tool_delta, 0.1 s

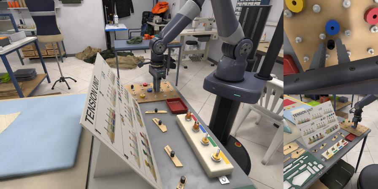R 72 390 742, 0 100 0, -32 0 95, 24. Base. Camera 419, -1 50 87, 100 2 0

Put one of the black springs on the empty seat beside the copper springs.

R500501500500500500493 B500500500
